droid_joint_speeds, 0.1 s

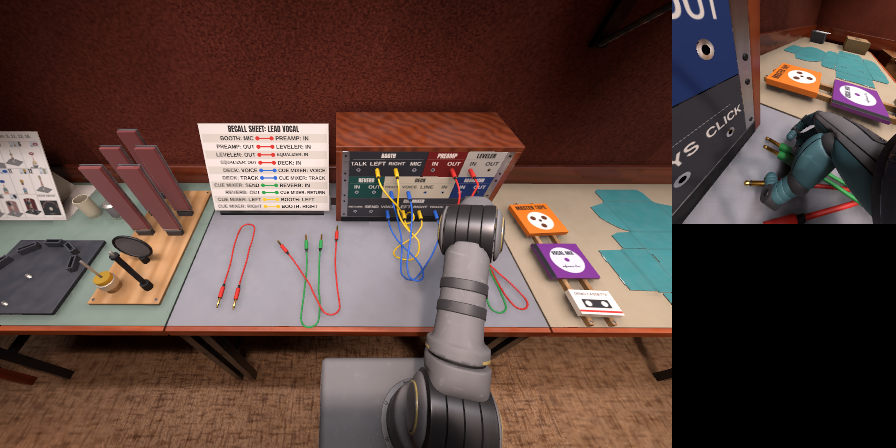R joints 11 56 -24 83 -8 6 92, 589 -305 30, 55 11 -83, 1 -99 -13, 35, tips 13 7 93, 12 72 94, 5 37 62. Torso joints 560. Base. Head 0 49. Camera 18 158 709, 66 0 -75, 0 -100 0

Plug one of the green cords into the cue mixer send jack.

[0.30, 0.10, 0.39, -0.22, 0.02, 0.04, -0.14, 0.56, 0.000, 0.000, 0.000, 0.000, 0.000, 0.000, 0.000, 0.000, 0.000, 0.000, 0.000, 0.000, 0.00, 0.00, 0.00]
